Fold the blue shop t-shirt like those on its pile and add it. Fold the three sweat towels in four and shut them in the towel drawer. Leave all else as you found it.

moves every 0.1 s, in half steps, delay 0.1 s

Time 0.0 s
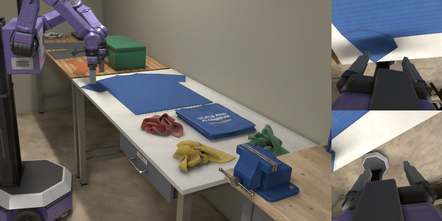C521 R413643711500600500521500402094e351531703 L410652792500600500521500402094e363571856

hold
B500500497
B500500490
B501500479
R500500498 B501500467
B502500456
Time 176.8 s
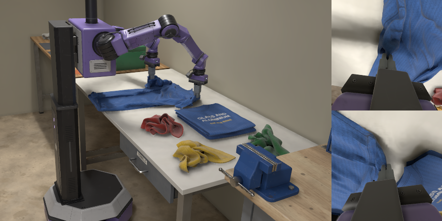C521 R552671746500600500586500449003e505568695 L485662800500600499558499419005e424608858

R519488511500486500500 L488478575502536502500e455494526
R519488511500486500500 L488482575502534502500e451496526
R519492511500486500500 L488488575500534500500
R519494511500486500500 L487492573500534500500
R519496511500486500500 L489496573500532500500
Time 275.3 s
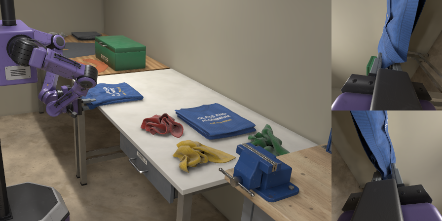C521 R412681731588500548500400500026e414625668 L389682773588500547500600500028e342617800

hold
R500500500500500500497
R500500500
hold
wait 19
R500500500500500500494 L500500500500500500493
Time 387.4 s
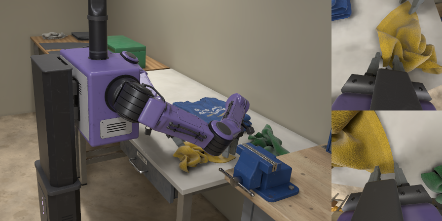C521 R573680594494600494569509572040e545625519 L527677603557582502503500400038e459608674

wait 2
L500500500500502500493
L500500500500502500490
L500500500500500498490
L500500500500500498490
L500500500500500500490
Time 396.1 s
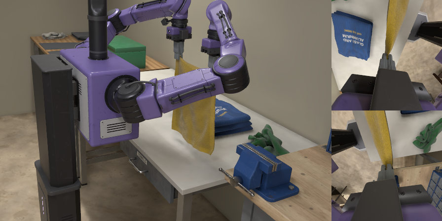C521 R547589582500600500587500548004e548565504 L517588635502600499413501450004e446559673

hold
hold
hold
L500500500500502500500
hold
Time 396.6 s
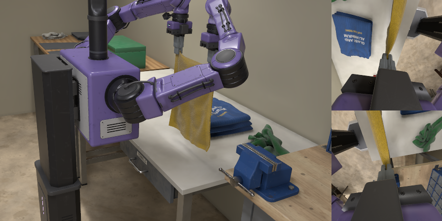C521 R546586582500600500588500548004e547564504 L517586636500600500412500452004e446558672

R500500500
hold
hold
B494500500
B480500500
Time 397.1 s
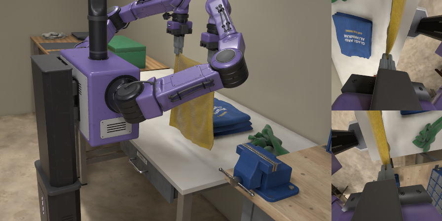C521 R546586582500600500588500548004e547564504 L517586636500600500412500453004e446558672

B464500500
B456500501
B458500501
B469500501
hold
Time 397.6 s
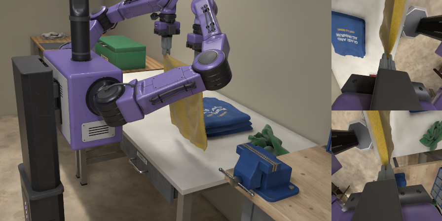C521 R529585572501600500588499548004e530564495 L499585626501600500412501453004e429558663

hold
hold
hold
hold
hold
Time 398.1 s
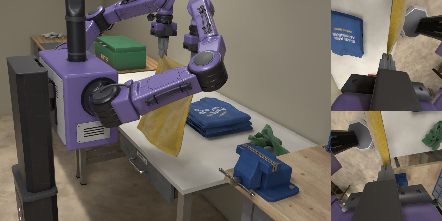C521 R530587573499600500588501548004e530564495 L500586627500600500412500453004e429558663

hold
hold
hold
hold
hold
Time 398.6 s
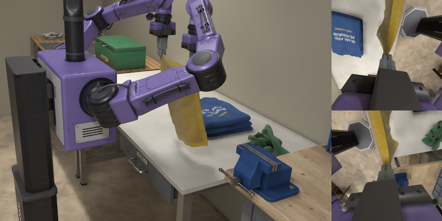C521 R529587572500600500588500548004e530564494 L500586627500600500412500453004e429558663

hold
L500500500
hold
hold
hold
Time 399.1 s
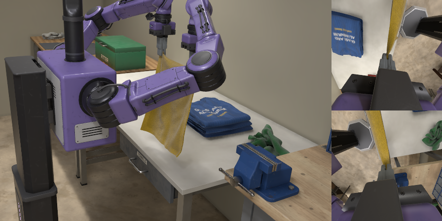C521 R529586572500600500588500548004e530564494 L500586626500600500412500453004e429558663

hold
hold
hold
hold
hold
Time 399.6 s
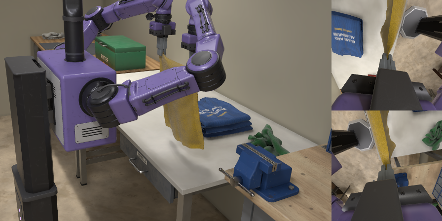C521 R529586572500600500588500548004e530564494 L499586626500600500412500453004e429558663

hold
hold
hold
hold
hold
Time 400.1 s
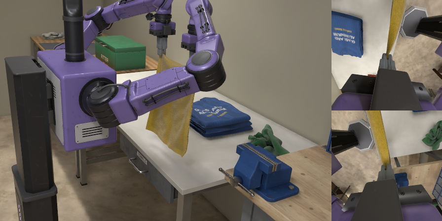C521 R529586572500600500588500548004e530564494 L499586626500600500412500453004e429558663

hold
hold
hold
hold
hold
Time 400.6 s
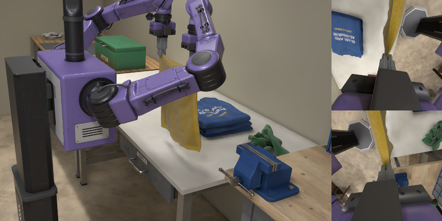C521 R529586572500600500588500548004e530564494 L499586626500600500412500453004e429558663

hold
hold
hold
hold
hold
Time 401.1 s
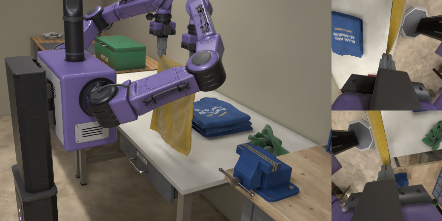C521 R529586572500600500588500548004e530564494 L499586626500600500412500453004e429558663

hold
hold
hold
hold
hold
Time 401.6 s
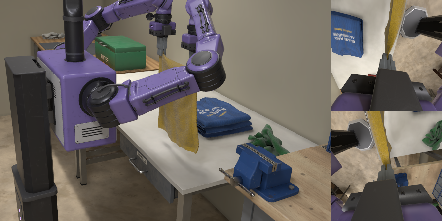C521 R529586572500600500588500548004e530564494 L499586626500600500412500453004e429558663

hold
hold
hold
hold
hold
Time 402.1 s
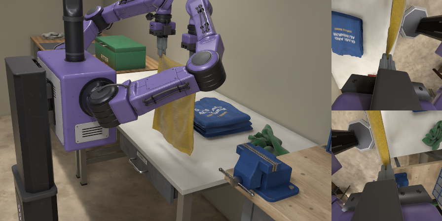C521 R529586572500600500588500548004e530564494 L499586626500600500412500453004e429558663

hold
hold
hold
hold
hold
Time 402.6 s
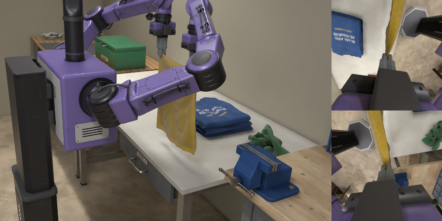C521 R529586572500600500588500548004e530564494 L499586626500600500412500453004e429558663

hold
hold
hold
hold
hold
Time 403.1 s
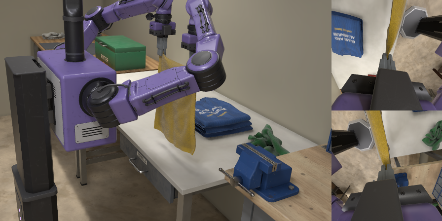C521 R529586572500600500588500548004e530564494 L499586626500600500412500453004e429558663

hold
hold
hold
hold
hold
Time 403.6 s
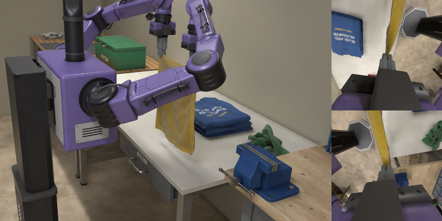C521 R529586572500600500588500548004e530564494 L499586626500600500412500453004e429558663

hold
hold
hold
hold
hold
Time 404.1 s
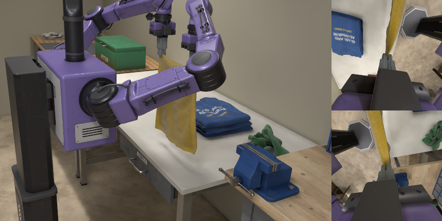C521 R529586572500600500588500548004e530564494 L499586626500600500412500453004e429558663

hold
hold
hold
R498512494 L494506502
R496524490 L488514503
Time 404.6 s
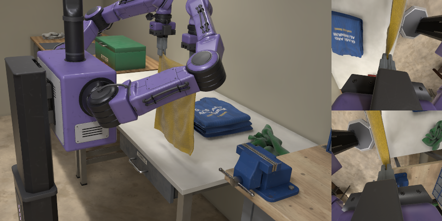C521 R529586572500600500588500548004e530564494 L499586626500600500412500453004e429558663

R493542486 L486526505
R495552488 L486538507
R500560492 L492548506500500502500
R504562498e516546491 L498554508
R510562502e514544497 L506558510
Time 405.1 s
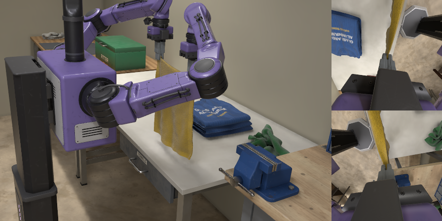C521 R528596570500600500588500548004e533571491 L497592627500600500412500453004e427563666

R518560505e514548503 L515558511
R527556511 L523554515
R535552514 L531550521
R541548518 L539548524e524534503
R545548520 L541546526e528534501
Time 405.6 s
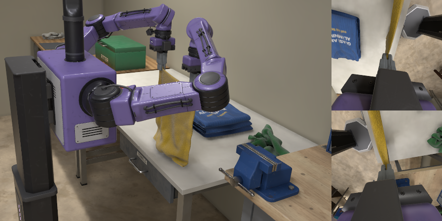C521 R531606572499600501588500548004e535578492 L501603629500600499412500453004e429568668

R545546520 L541546526e528536501
R543548520 L539546524
R541548518 L539548524
R541550518 L537548522
R541548518 L537548524
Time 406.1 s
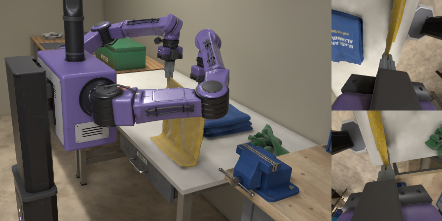C521 R540617577499600500588501548004e536587497 L510614634500600499412499453004e435576668

R541550518e503540522 L537548524
R541548518 L537548524e522532495
R541548518 L539548524e524534493
R543548518 L539548524
R543546518 L541544524
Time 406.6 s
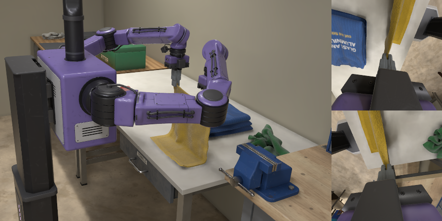C521 R548627581499600500588501548004e536595501 L518624638500600499412499453004e440582666

R543544518 L539544526
R545544520 L541542526
R545542520 L541542528
R547542520 L543540526
R547540520 L543540528e533528478
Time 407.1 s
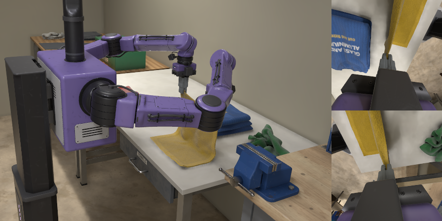C521 R557636586499600500588501548004e536600507 L526632643500600499412499453004e446587663

R547538522 L543538528e529530479
R541532518e492518534 L537532524
R533522512e493512528 L529524521
R520516505
hold
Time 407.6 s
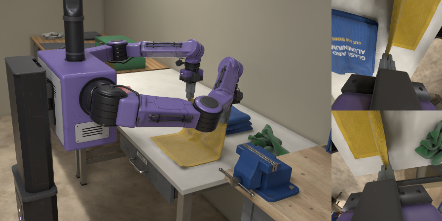C521 R565643590499600500588501548004e534603514 L534639647500600499412499453004e452592659

hold
hold
hold
hold
hold
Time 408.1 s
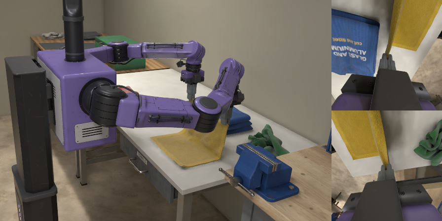C521 R565643591499600501588500548004e534603514 L535640647500600499412500453004e452592659

hold
hold
R494506494500502494500 L490506500504500496500
R484512491503502488500 L480514497508500490500
R471522485507502482500 L468524492511500483500
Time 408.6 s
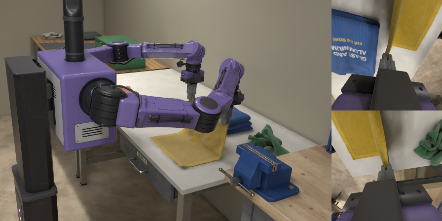C521 R565644590501600501588499548004e534604512 L534640647501600500412501453004e450592661

R463526480509500478500 L457528488513498479500
R457530478511500473500e501534436 L453532486515498477500
R457534478511500473500e497536438 L453536486515500475500
R459536480513502473500e495534442 L455538486517500475500
R461536480513502473500e493532446 L457540486517500475500
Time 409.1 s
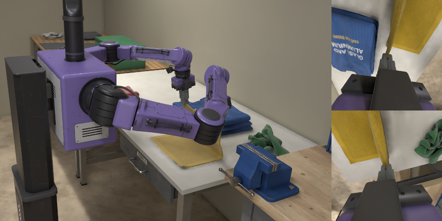C521 R557649587517598509586481547004e535611499 L526647644517598509414519453004e437596669

R461538482513500473500e491530446 L457542486517500473500
R461540482513500471500e488534453 L459542486515500473500
R463540482513500471500 L459544488515500473500
R463542482513500471500 L461544488515500473500
R463542482513500471500 L461546488517498471500
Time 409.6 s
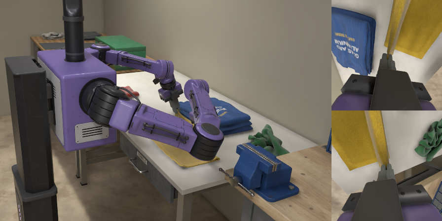C521 R549657584536591519581460543004e532617489 L518655641535592519419540457004e426601673

R463542482513500471500 L461546486517498471500
R463540482513500471500 L461544486517500471500
R463540482515500473500e479534471 L461544486515500473500
R463540482515500473500 L461542486515500473500
R463538480515502473500 L459542484515500473500
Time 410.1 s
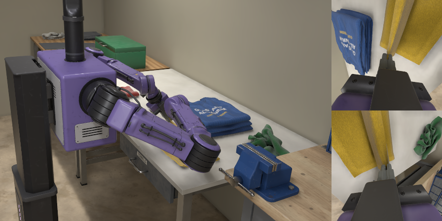C521 R541666581553580528571441538004e529623483 L510665638552580529429559462004e418606675

R461538478513502471500 L459540482515500473500e468542496
R461536478513500471500 L457540482515500473500
R461536478513500471500 L457538482515498473500
R461534478513500473500 L457536482515498473500
R467530480511500477500 L465530486513498477500
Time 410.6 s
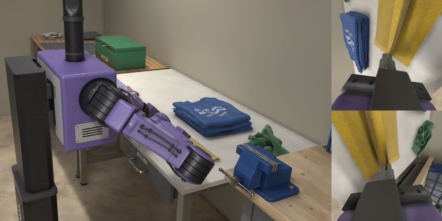C521 R533673577567566535558425532004e524629479 L502673634566566536442575469004e412614674

R473522485509500484500 L471524489511500481500
R486512491 L484514495
R494506494502502494500
hold
hold
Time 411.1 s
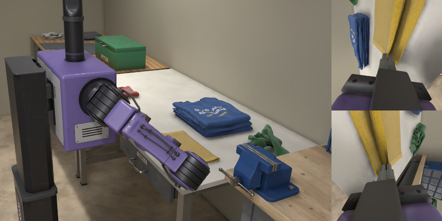C521 R528676575572557539550418528004e523632478 L498676631572557539449582473004e410618673

hold
R490506492502500498500 L496504500502498498500
R477510487502500496509e502498500 L494506498504498494510
R475508485504500494500e504496504 L496504498504498492500e512500499
R479500489504500494513e506492508 L498498498504498492515e522486501
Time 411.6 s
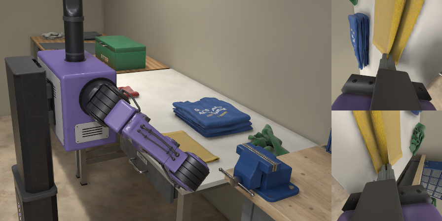C521 R526677573573556539549417527013e523632478 L497677631573556540451583474014e410618673

R484490491e506492506 L494490496
R482488491498500502500e508490502 L486486491500500500500
R477482487496500508500 L473484485496500508500
R473478485493500514500 L467482484493500512500
R473472485489502521500 L467474484489498521500
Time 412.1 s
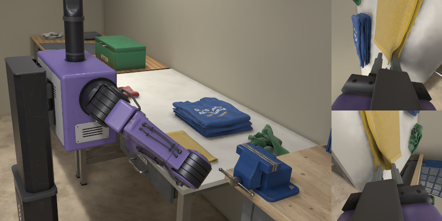C521 R522675571573556539549417527026e524630478 L495675630573555540451583474026e411615673

R477466487485502527504 L473468485485498525504
R484462491483500529500 L483462489481496529500
R492460492485500529505 L492460492479494527505
R498460492485500527500 L498460496479492525500
R504460492485500527500 L502460496479490523500
